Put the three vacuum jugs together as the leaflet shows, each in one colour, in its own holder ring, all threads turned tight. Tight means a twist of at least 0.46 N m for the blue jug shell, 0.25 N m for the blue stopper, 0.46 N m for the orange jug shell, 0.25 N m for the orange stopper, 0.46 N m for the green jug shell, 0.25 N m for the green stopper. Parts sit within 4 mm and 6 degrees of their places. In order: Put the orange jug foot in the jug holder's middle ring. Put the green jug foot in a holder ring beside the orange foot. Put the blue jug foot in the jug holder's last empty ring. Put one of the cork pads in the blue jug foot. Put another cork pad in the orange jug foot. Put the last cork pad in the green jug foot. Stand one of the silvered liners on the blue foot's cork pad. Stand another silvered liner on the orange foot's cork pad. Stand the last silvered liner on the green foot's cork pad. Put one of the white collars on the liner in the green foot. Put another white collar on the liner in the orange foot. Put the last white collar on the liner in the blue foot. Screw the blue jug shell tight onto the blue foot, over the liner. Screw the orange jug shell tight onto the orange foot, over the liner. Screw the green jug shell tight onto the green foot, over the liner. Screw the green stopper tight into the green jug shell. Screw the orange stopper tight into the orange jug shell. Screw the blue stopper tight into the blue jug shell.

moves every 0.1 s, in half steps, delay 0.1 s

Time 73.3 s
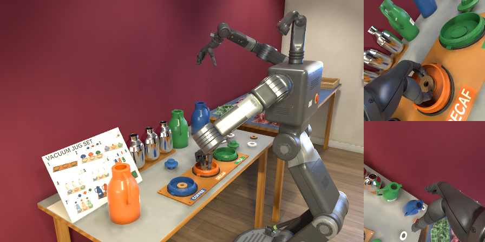C519 R536573721500600500419500558096t515488623i521606624m504606625r487607622l472604602e626560720 L528696620500600500541500409043t515483624i524425625m506425625r490458558l478459552e524616527

Lt501500500i500499500m500501500
Lt501501500m500499500
Lt500501500i500498500m500498500
Lt500502500i500497500m500497500
Lt500503500i500497500m500496500
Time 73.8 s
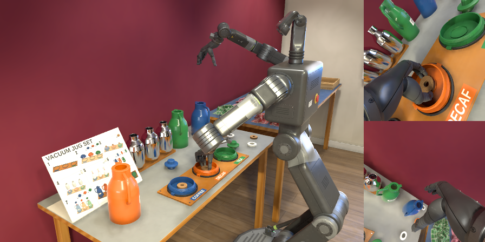C519 R536573721500600500419500558096t515488623i521606624m504606625r487607622l472604602e626560720 L528696620500600500541500409046t516485624i524424625m506424625r490458558l478459552e524616527

Lt500504500i500496500m500495500
Lt500502500i500496500r500500502l500500502
Lr500501504l500500503
Lr500501504
